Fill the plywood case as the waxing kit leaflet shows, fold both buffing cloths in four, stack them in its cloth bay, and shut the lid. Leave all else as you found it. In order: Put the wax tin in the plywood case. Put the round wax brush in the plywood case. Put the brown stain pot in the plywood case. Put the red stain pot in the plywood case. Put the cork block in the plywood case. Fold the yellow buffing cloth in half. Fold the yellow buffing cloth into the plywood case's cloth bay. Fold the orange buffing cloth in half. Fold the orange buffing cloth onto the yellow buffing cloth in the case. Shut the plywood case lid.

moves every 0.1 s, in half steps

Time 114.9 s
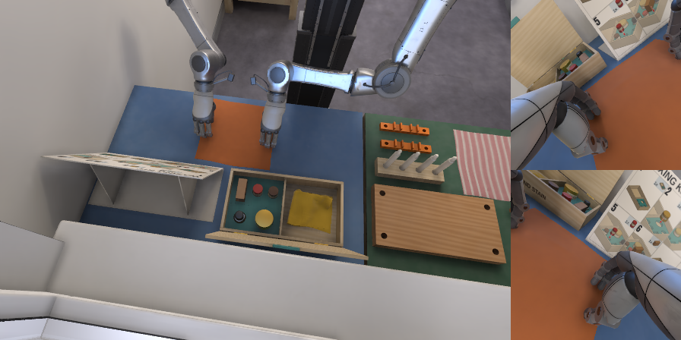C565 R458725397500600500483500401043t514521634i525581635m506580635r489581631e428636494 L511725388500600500517500599043t514479634i525419635m507419635r488419631e603669405

Rt501505500i500496500m500496500r500495500 Lt501494500i500505500m500504500r500505500
Ri500496500m500496500r500495500 Lt501495500m500504500r500505500
Rt501505500i500496500m500496500r500495500 Lt501495500i500505500m500504500r500505500
Ri500496500m500496500r500495500 Lt501496500i500505500m500504500r500505500
Rt501505500i500496500m500496500r500495500 Lt501496500i500505500m500504500r500505500
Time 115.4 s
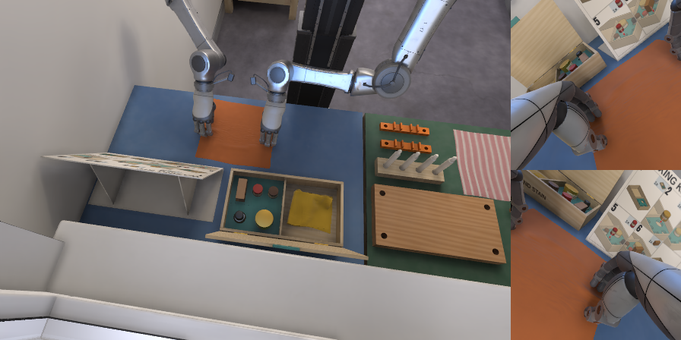C565 R458725398500600500483500401036t514523634i525575635m506575635r489574631e428636494 L510725388500600500517500598033t515474634i525425635m507425635r489426631e603669405

Ri500496500m500496500r500495500 Lt501495500i500505500m500504500r500505500
Rt501505500i500496500m500496500r500495500 Lt501495500i500505500m500504500r500505500
Rt501506500i500496500m500496500r500495500 Lt501495500i500505500m500504500r500505500
Rt501506500i500496501m500496501r500495500 Lt501495500i500505500m500504500r500505500
Rt501507500i500496501m500496501r500495500 Lt501495500i500505500m500504500r500505500
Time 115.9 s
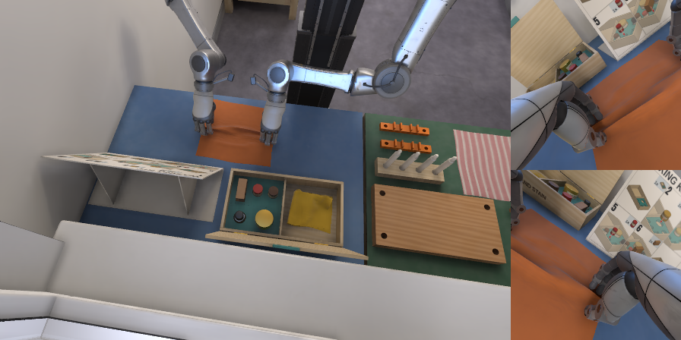C565 R458725398500600500483500401028t514525635i525570635m506569635r489567631e428636494 L510725388500600500517500598023t515470634i525431635m507431635r489433631e603669405

Rt501507500i500495500m500496500r500495500 Lt501495500i500505500m500504500r500505500
Rt501506500i500494500m500495500r500495500 Lt501495500i500505500m500504500r500505500
Rt501506500i500494500m500495500r500495500 Lt501495500i500505500m500504500r500505500
Rt501507500i500494500m500495500r500495500 Lt501494500i500505500m500504500r500505500
R501508501t501507500i500494500m500495500r500495500 Lt501494500i500505500m500504500r500505500
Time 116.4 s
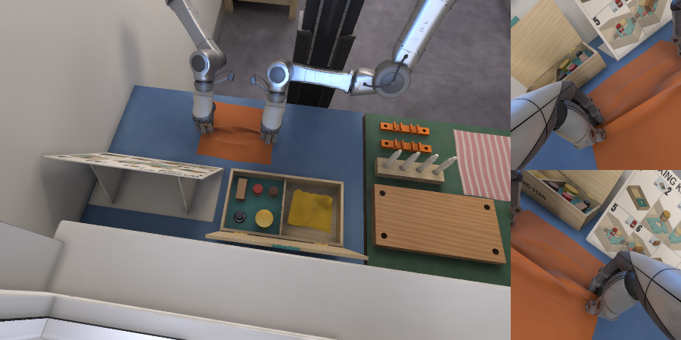C565 R458725398500600500483500401012t516533635i525561636m506561635r489558632e428636494 L510725388500600500517500598009t516463635i525439636m507437635r489442632e603669405

Rt501507500i500494500m500495500r500494500 Lt501494500i500505500m500504501r500505500
Rt501508499i500494499m500495500r500494500 Lt501494500i500506500m500504501r500506500
Rt502509499i500493499m500495500 Lt501493499i500506499m500505500
Rt502510499m500495500 Lt501493500i500506499m500506500
Rt501504499i500497500m500498500 Lt500497499m500506499
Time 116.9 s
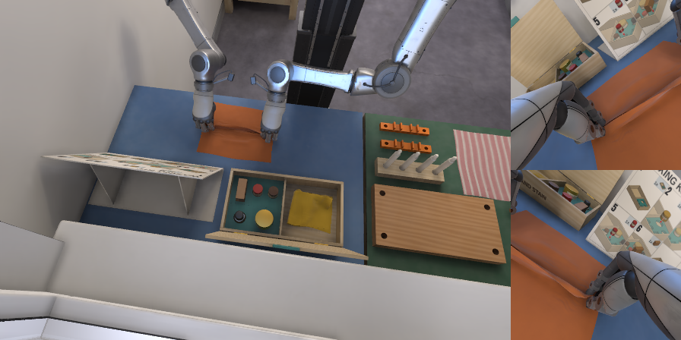C565 R458725398500600500483500401000t516538635i525554635m506555635r489551632e428636493 L510725388500600500517500598000t517459635i525445636m507443636r489449632e603669405

Rt501510497i499497499m500498499 Lt501495499i499502500m500504500
Rt502515495i498493497m500497498 Lt501490497i498505498m500503498
Rt502518494i498493497m500496498 Lt502485496i498507498m500504498
Rt502518495 Lt502482494i498508497m499504497
Rt502518495 Lt502482494
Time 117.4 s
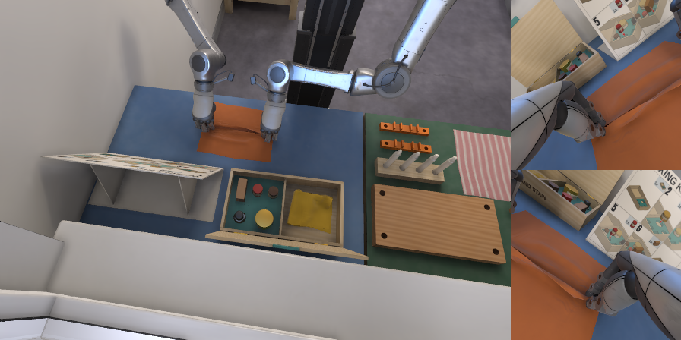C565 R458725397500600500483500401000t516538635i525551635m507554635r489551632e428636493 L510725388500600500517500598000t517459636i525446636m507445636r489449632e603669405

Rt502518495 Lt502482494i498508497
Rt502518495 L504508499t502483494
Rt502518495 Lt502483494
Rt502518494 Lt502483494
R500496494t502518494 L502494493t502483495
R498476486t502518494 L501474483t502483495
R497458479t502518495e479474479 L498458477t502484495
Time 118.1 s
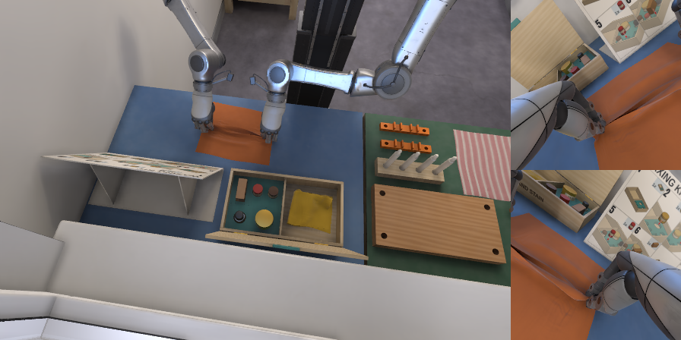C565 R458723396500600500483500402000t516538636i525551635m507554636r489551632e427635492 L510723386500600500517500598000t518455635i525447635m506445635r489449632e603669404

R500450479t502518495 L500452479t501487495e496484474
R501464486t502518495 L502466487t501487495
Rt502518495m499495498 L503484495t501487495
R503494500t502518494i498494498 Lt501487495
Rt502518495 L501498501t501487495
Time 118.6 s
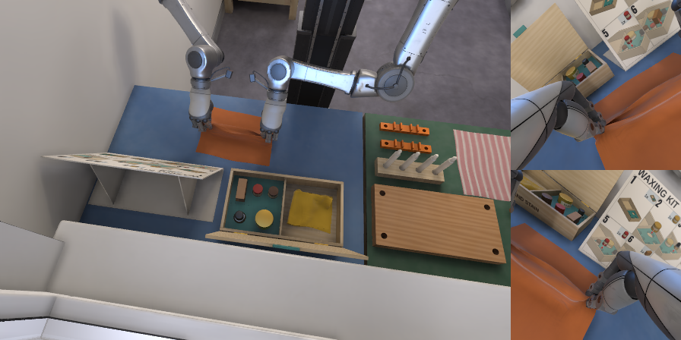C565 R458716393500600500483500401000t516539636i525552635m506554636r489551632e424631489 L510716383500600500517500598000t518454635i525447635m506445635r489449632e603666401

Rt502518494 Lt501487495
Rt502518494 Lt501487495
Rt502518494 Lt501487495
R504498502t502518494 L504500502t501487495
Rt502518494 Lt501487495
Rt502518494 Lt501487495
Rt502518494 Lt501487496
Rt502518494 Lt501487496
R504494496t502518494 L506494497t501487495
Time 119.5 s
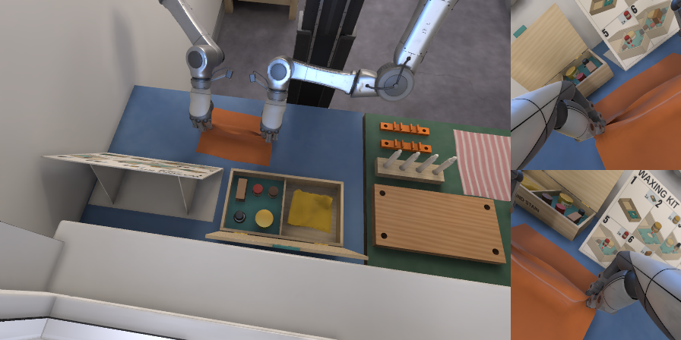C565 R458716392500600500483500401000t517539636i525552635m506554636r489551632e424631489 L510716383500600500517500598000t518455635i525447635m506445635r489449632e603666401

R516480475t502518494 L516480475t501487495
R527464452t502518494 L527464452t501487495
R535450431t502518494 L536452433t501487495
R540442422t502518494 L543444422t501487496e537472448
R543438422t502518494 L543438419t501487496e536468447
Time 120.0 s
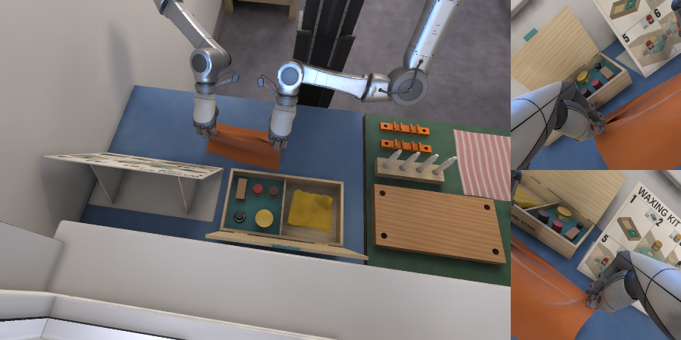C565 R465706379500600500483500401000t516539636i525552635m506554636r489551632e423633476 L517706369500600500517500598000t518454634i525447635m506445635r489449632e611663392

R542432427t502518494 L541434426t501487495e532468452
R539426444t502518494 L539428444t501487495e528470459
R535420461t502518494 L535420464t501487495e522472464
R532416476t502518494 L531416478t501487496e516474470
R529426490t502518494 L529428490t501487496e511480477
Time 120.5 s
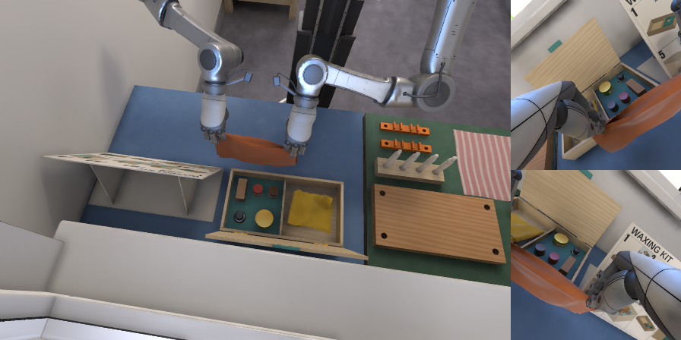C565 R474689365500600500483500401000t516539636i525552635m506554636r489551632e422632459 L526689356500600500517500598000t518454634i526447636m506445635r489449632e619655382

R523476511496500501500t502518494 L525476510497500500500t501487495
R518528529494500503500t502518494 L518528529494500500500t501487495
R515556543493500501500t502518494 L513558542493500501500t501487495
R511564549493500501500t502518494 L511566549491500502500t501487495
R511566557491500502500t502518494e522532566 L511566557490500501500t501487495e516528536
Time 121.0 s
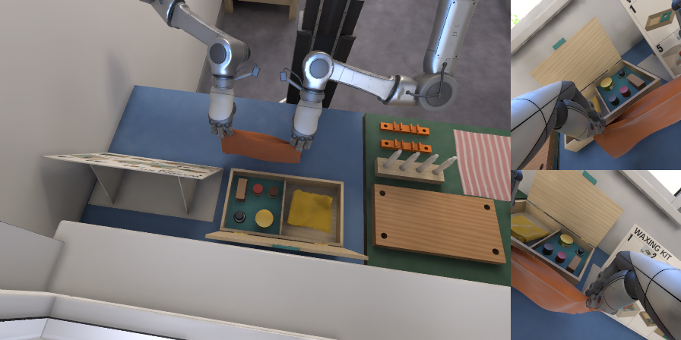C565 R479692372499600495483495402000t516539636i525552635m506554636r489551632e425638466 L531692362499600495518505598000t518454635i526447636m506445635r489449632e623660387

R512566564489500502500t502518494e524528575 L512564564490500501500t501487495e512528538
R513562569487500501500t502518494e526526584 L513562569489500502500t501487496e512530543
R513560572489500502500t502518494e531524585 L513560572489500502500t501488496e510532544
R513558574489500502500t502518494e535520587 L513558574489500502500t501487496e509530546
R514554573489500502500t502518494e538516584 L513554574490500504500t501487495e506528546
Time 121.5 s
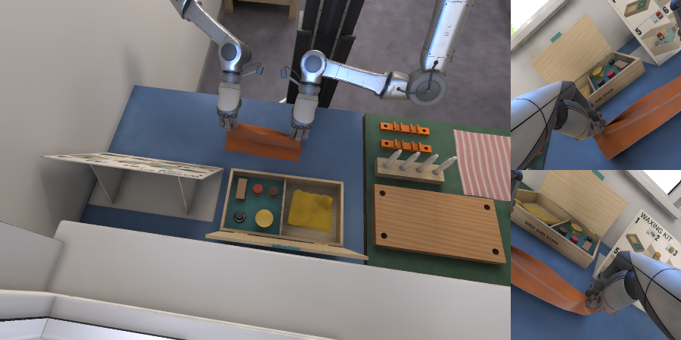C565 R481709389497599484483484403000t516539636i525552635m506554636r489551632e433645489 L534709380498599484517516597000t518454635i526446636m506445635r489449632e626668399

R512548570489500502500t502518494e537510580 L513548569490500504500t501487495e505524544
R510540566489500502500t502518494e537506574 L512540564490500501500t501488495e502522541
R512534564489500502500t502518494e537502572 L512534564490500501500t501488495e499520541
R512530562490500501500t502518494 L512532562491500502500t501488496e498518540
R511526557490500501500t502518494 L511526557491500502500t501488496e498516537
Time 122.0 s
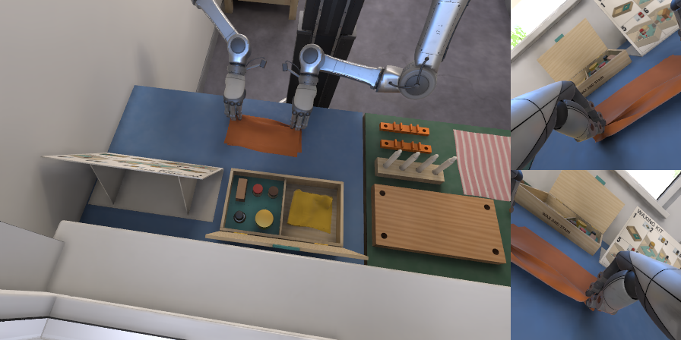C565 R484720407496597474483474405000t516539636i525552635m506554636r489551632e442646509 L536720397496597475517526595000t518454634i526446636m506445635r489449632e627674410

R509522549491500502500t502518494 L509520549493500501500t501488496e497512530
R506512527t502518494 L506512527496500501500t501487496
R502504509t502518494 Lt501487496
Rt502518494 Lt501488496
Rt502518494 Lt501488495
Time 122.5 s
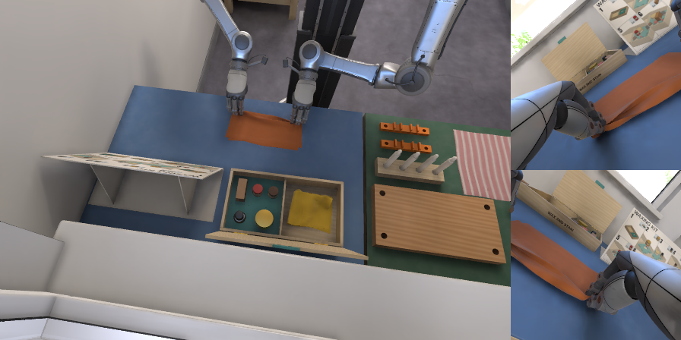C565 R485723413495595471483470406000t516539636i525552635m506554636r489551632e446645516 L537723404495596471517530594000t518454635i526446636m506445635r489449632e626675414

Rt502518494 Lt501488495
Rt502518494 Lt501488495
Rt501513496i499498499m500499499r500505501 Lt500493497i498504498m501500499r500495501
R503496500t499497499i501514503m501514501r500519502 L501498501t498509500i501486502m501486501r500481502
Rt497481499i501529502m500523501r500529501 Lt495527501i502474501m501477501r500471501
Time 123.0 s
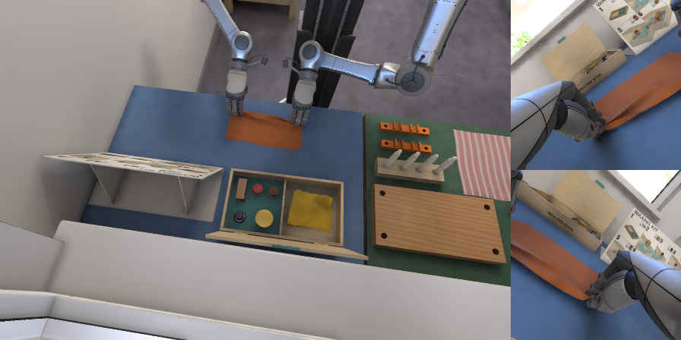C565 R485723413495596471483470406000t517539635i525553635m506557636r489557633e446645516 L537723404495596471517529594000t518454634i525444636m507443635r489443633e626675414

Rt496476499i500532501m500526500r500529499 Li501473500m500474501r500471499
Rt497478499m499516499 Lt496524500i499483499m499483500
Ri499512498m500512499r500510498 Li498489498m499488499r500490498
R501484501t499492499 L501484501t499510498m500494499e504506513
R503460500t499493499i500502499r500502500 L500460503t499508499r500498500e510512532
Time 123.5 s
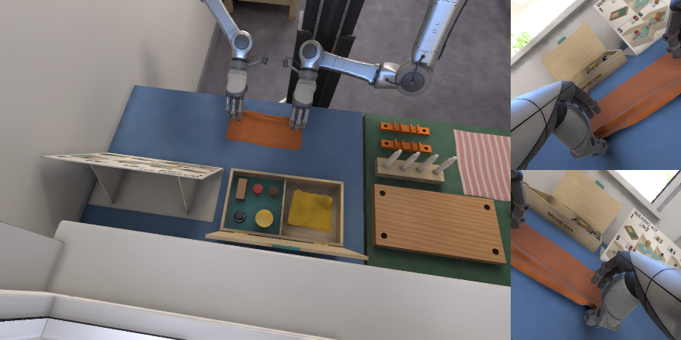C565 R485722413495596471483471406051t513517634i525585636m506584636r489586631e446645516 L537722404495596471517529594050t513482635i525416636m506415635r488414631e627676415

R506452495501494501500t500498500 L497452503501506499500t500503499e512512532
R509460486504484502500t500501501 L493464501503518497500t500499500e512502508
R510476478507474502500t500502501 L492480500504526496500
R508486476508468503500 L490488498506532495500
R508492476510464505500 L492492500506534495500
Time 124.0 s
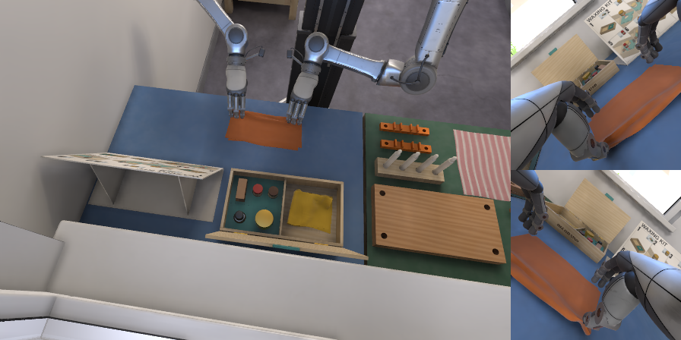C565 R486713409498597475500475403056t513514634i525586635m507587636r489587631e435638508 L534713404494597476534525591056t513485634i525413635m507413635r488413631e631676415

R511494477508464503500 L493494501507534493500
R513496475510466502500 L494494503507534493500e513474448
R513496475510466502500 L493494501507534493500
R513494472510464502500 L492496500509534495500
R511496474508464503500 L490496501509534495500
